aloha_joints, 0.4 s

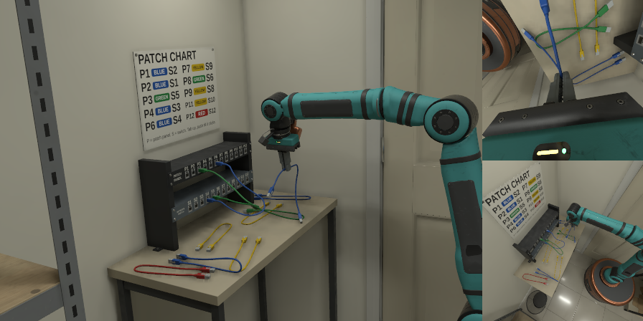R joints -2 7 86 -12 87 91, 729 -28 173, 1 -21 -98, 100 2 0, 4. Camera -175 1374 599, 60 -76 -23, -79 -61 -6
[-0.028, 0.116, 1.500, -0.208, 1.522, 1.591, 0.04]

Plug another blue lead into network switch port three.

[-0.063, 0.134, 1.431, -0.208, 1.590, 1.658, 0.00]
